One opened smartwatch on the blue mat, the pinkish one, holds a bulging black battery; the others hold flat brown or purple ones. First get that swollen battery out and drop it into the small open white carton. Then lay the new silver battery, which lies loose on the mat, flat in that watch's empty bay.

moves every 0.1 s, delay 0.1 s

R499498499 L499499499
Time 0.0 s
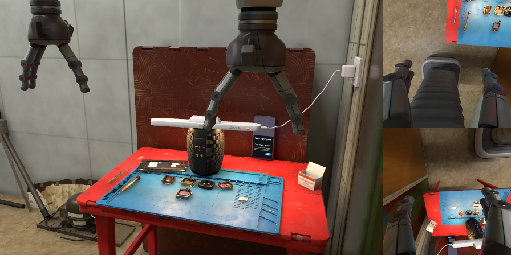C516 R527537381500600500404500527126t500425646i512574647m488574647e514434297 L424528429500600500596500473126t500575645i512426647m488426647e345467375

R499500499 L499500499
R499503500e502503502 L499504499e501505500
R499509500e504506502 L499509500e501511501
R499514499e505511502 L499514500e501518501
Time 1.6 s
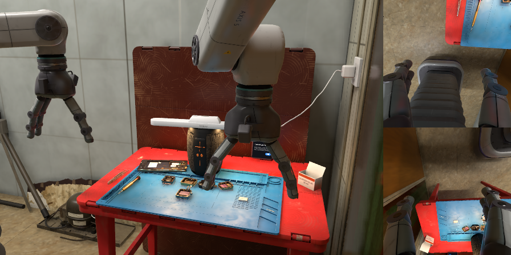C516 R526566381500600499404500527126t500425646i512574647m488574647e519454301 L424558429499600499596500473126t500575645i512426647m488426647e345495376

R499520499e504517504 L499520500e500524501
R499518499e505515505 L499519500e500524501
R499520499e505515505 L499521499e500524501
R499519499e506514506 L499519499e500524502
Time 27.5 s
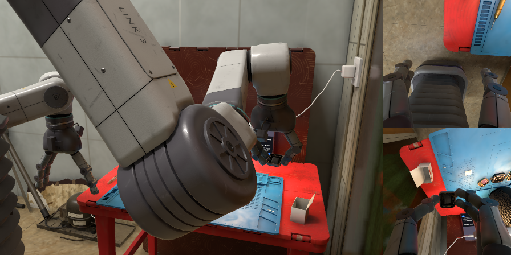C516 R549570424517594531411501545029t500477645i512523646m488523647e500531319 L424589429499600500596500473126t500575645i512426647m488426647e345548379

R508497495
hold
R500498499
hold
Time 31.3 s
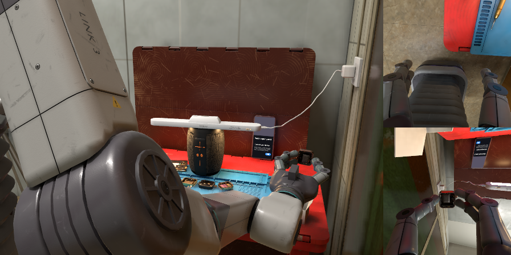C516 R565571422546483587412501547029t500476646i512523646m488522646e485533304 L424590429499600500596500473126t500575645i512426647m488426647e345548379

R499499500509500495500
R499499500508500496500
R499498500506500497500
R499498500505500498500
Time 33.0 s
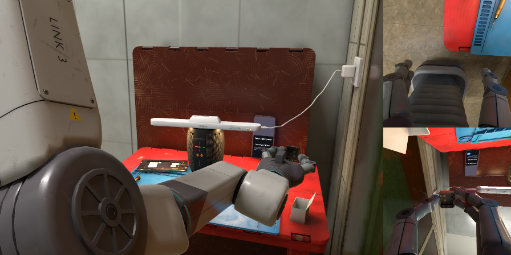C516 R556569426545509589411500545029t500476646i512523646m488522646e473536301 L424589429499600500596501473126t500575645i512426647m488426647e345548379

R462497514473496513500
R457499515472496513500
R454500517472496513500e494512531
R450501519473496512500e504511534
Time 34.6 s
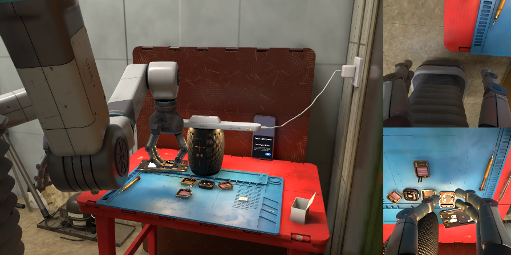C516 R483588458501600501403501523029t500476646i512523646m488522646e462546365 L424590429499600500596500473126t500575645i512426647m488426647e345548379

R498519504
R499513501
R499508500
R499505500
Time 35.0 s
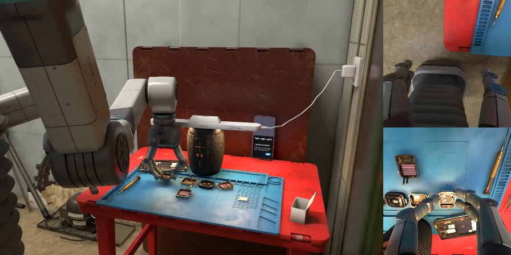C516 R482597460500600500403500524029t500476646i512523646m488522646e462546367 L424590429499600500596500473126t500575645i512426647m488426647e345548379

R499503500
R500502499
R500501499
Rt500507498i500496499m500496499
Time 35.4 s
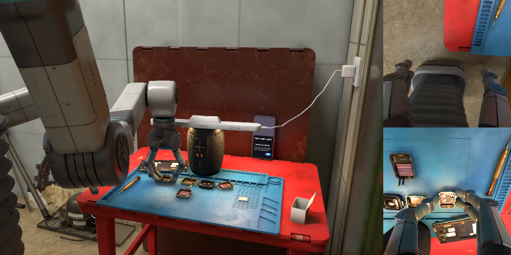C516 R482599461500600501403500524029t500476646i512523646m488522646e462546367 L424590429499600500596500473126t500575645i512426647m488426647e345548379

R499499499
hold
hold
hold
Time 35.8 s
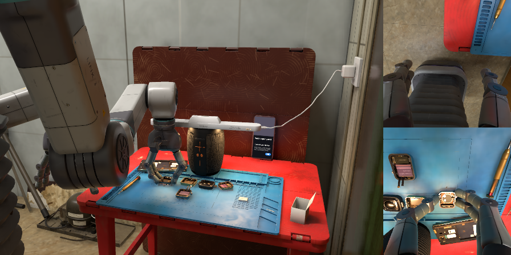C516 R482600460500600501403500524029t500477646i512523646m488523646e462546366 L424590429499600500596500473126t500575645i512426647m488426647e345548379

Rt500504499i500498500m500498500
Rt500499500i500499500m500499500
Ri500501500m500501500
Rt500498500i500502500m500502500
Rt500498500i500503500m500503500
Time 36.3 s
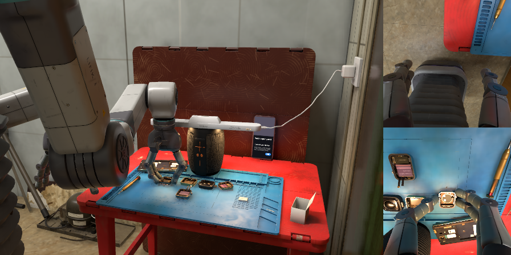C516 R482600460500600501403500524031t500475646i512523647m488523647e462546366 L424590429499600500596500473126t500575645i512426647m488426647e345548379

Rt500497500i500503500m500503500
Rt500497500
hold
hold
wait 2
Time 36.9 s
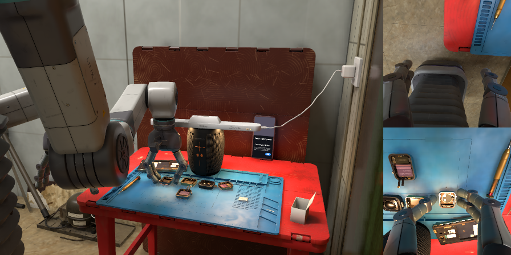C516 R482600460500600501403500524039t500471646i512527647m488527647e462546366 L424590429499600500596500473126t500575645i512426647m488426647e345548379

hold
R499497500
R499496500
R500493500
R500489499
R502483494500503500500
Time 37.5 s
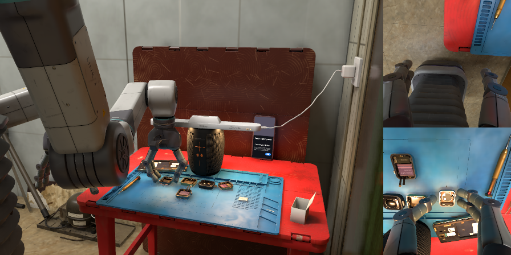C516 R482598460500600501403500524039t500471646i512527647m488527647e462546367 L424590429499600500596500473126t500575645i512426647m488426647e345548379

R504477485500507500500
R510477478500513500500
R518482474500520500500
R525489476499525500500e492502493
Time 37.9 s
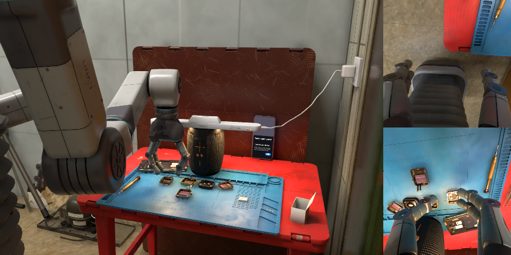C516 R485590454500600501407500537039t500471646i512527647m488527647e461547363 L424590429499600500596500473126t500575645i512426647m488426647e345548379

R529494481499528500500e492500500
R531496485499529500500
R532497488499528499500
R532497489500529499500
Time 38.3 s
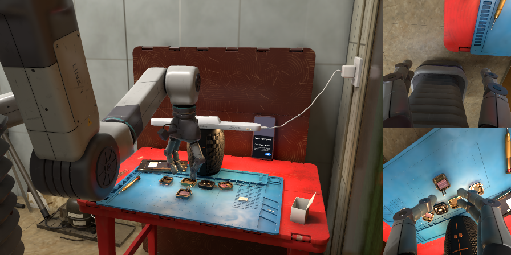C516 R498588446500600500429500570039t500471646i512527647m488527647e458547361 L424590429499600500596500473126t500575645i512426647m488426647e345548379

R531498490500529499500
R532498491500529500500
R533499491500529500500
R531501491499527500500
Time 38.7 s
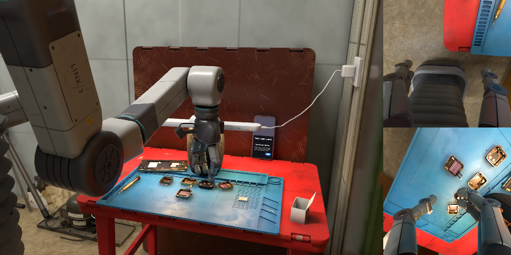C516 R511588443500600500464500593039t500471646i512527647m488527647e459546364 L424590429499600500596500473126t500575645i512426647m488426647e345548379

R530501492499526499500
R526502493500524499500
R524504493500522499500
R521506493500518500500
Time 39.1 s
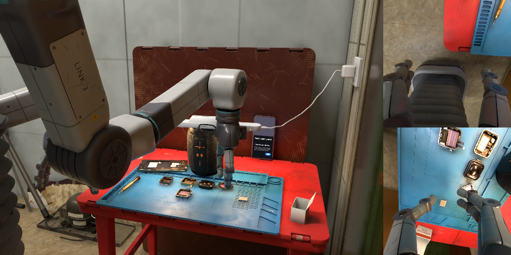C516 R524589440500600499500501600039t500471646i512527647m488527647e461545369 L424590429499600500596500473126t500575645i512426647m488426647e345548379

R518507494500515500500
R516509495500513499500
R511510496500510499500
R508509497500507499500
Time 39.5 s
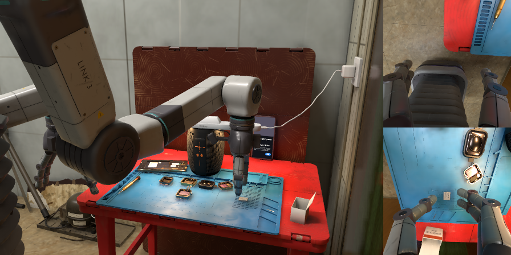C516 R531594437500600499521501598039t500471646i512527647m488527647e463544371 L424590429499600500596500473126t500575645i512426647m488426647e345548379

R504506498
R501502499500501500500
R500501499
hold
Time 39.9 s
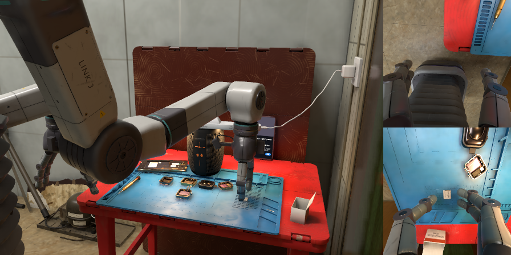C516 R533596437500600499526501597039t500471646i512527647m488527647e464543372 L424590429499600500596500473126t500575645i512426647m488426647e345548379

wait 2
R499499500t500506500i500495500m500494500
R498501499
R498503499501500500500t500506500i500495500
R499504499t500504498i500497499m500497499
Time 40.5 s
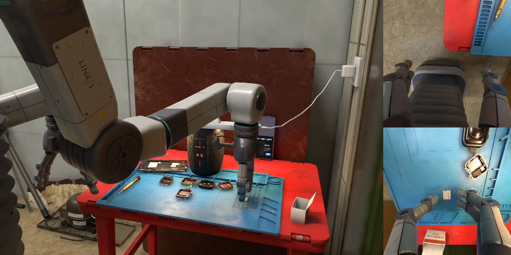C516 R533597437500600499526501597031t500475646i512524647m488523647e464543372 L424590429499600500596500473126t500575645i512426647m488426647e345548379

R499503500t500501500i500498500m500499500
R499501500i500499500
R499501500
hold
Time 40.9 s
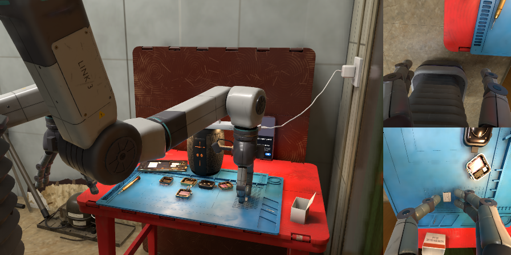C516 R533599437500600499526501597026t500478646i512521646m488521647e464544371 L424590429499600500596500473126t500575645i512426647m488426647e345548379

R499500499
R499501499
hold
R499498499t500500499
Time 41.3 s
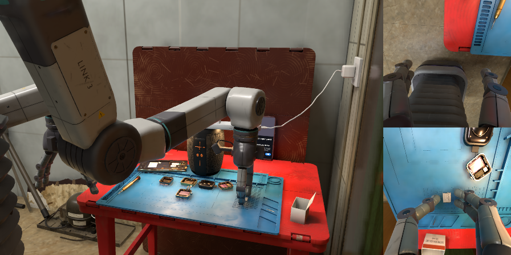C516 R533600437500600500526500597026t500478646i512521646m488521647e464544371 L424589429499600500596500473126t500575645i512426647m488426647e345548379

hold
hold
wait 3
Rt500504501i500495500m500494500
hold
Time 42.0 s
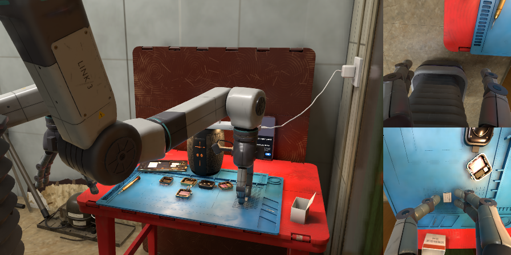C516 R533600437500600500526501597026t500478645i512521646m488521647e464544371 L424590429499600500596500473126t500575645i512426647m488426647e345548379

Rt500504500i500495500
Rt500506500i500495500m500494500
Rt500506500i500495500m500494500
Rt500505500i500495500m500494500
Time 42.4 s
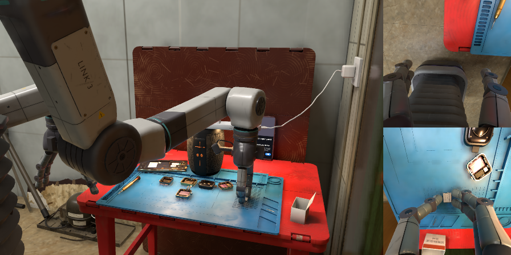C516 R533600437500600500526501597016t500483646i512515647m488516647e464544371 L424590429499600500596500473126t500575645i512426647m488426647e345548379

Rt500505500i500495500m500494500
Rt500501500i500495500m500498499
Ri500495500
Ri500494500
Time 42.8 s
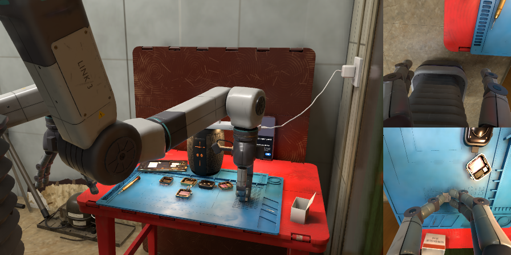C516 R533599437500600500526500597006t500488646i512511647m488511648e464544371 L424590429499600500596500473126t500575645i512426647m488426647e345548379

R500500499t500503499i500498499m500498499
Rt500506498i500496498m500496499
R499500499t500507497i500496497m500495498
R499499499m500496499
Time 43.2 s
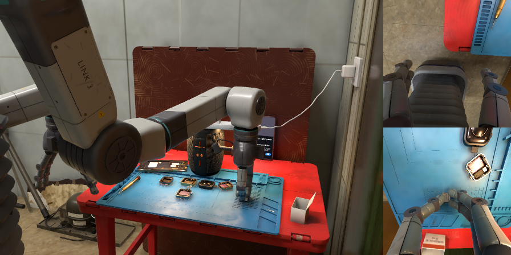C516 R533599437500600500526500597003t500489645i512509647m488509646e464544371 L424590429499600500596500473126t500575645i512426647m488426647e345548379

hold
hold
hold
hold
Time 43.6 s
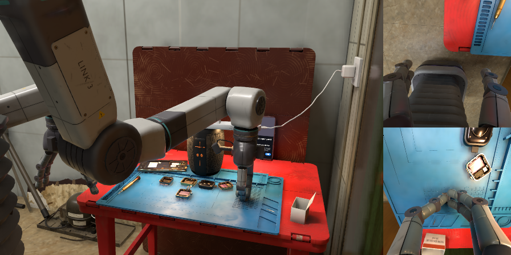C516 R533599437500600500526501597000t500491644i512508646m488508646e464544371 L424590429499600500596500473126t500575645i512426647m488426647e345548379

R499498499
R499497499
R500494500t500503499i500497499m500498499
R499492500t500502500i500498500
R498488500500498499500
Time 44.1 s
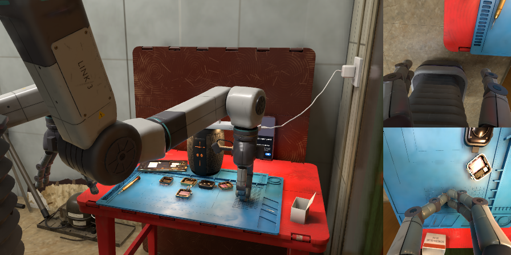C516 R533599437499600499526501597000t500491644i512508646m488508646e464544371 L424590429499600500596500473126t500575645i512426647m488426647e345548379

R495487501500495500500t500502499
R490484502500490500500i500498499m500499500
R484483504500485500500
R475484505500480500500
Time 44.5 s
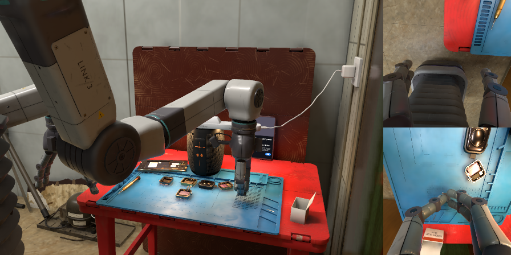C516 R531594437500600500519500598000t500491645i512508646m488508646e464544371 L424590429499600500596500473126t500575645i512426647m488426647e345548379

R470487507500475500500
R466490508499472500500
R465493507499472500500
R463495508500471500500
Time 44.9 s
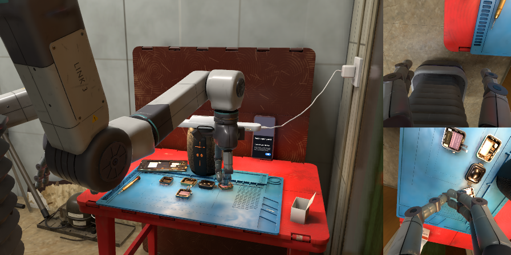C516 R520589440500600499485501599000t500491645i512508646m488508646e461546367 L424590429499600500596500473126t500575645i512426647m488426647e345548379

R463497508500471500500
R464498509500471500500
R463499511500471501500
R464499513500472501500
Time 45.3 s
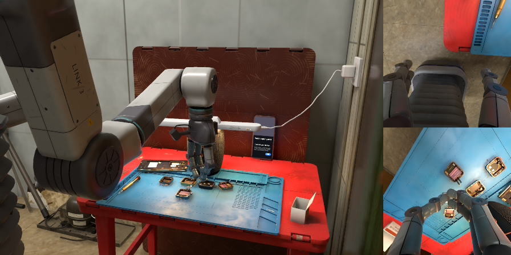C516 R505588444501600499446502584000t500491645i512508646m488508646e459547362 L424590429499600500596500473126t500575645i512426647m488426647e345548379

R466500514500472500500
R470500515500474500500e501499505
R475500516500478500500
R478500518500481501500
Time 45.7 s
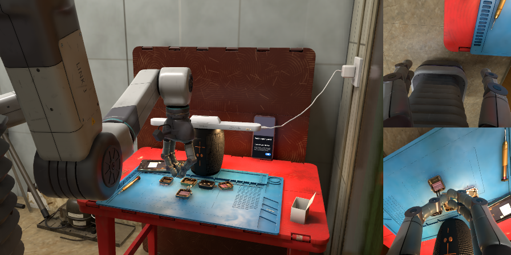C516 R491589449501600499418502557000t500491645i512508646m488508646e459547361 L424590429499600500596500473126t500575645i512426647m488426647e345548379

R482500518500484500500
R486500517501487500500
R489500515501490500500
R494499511500494500500
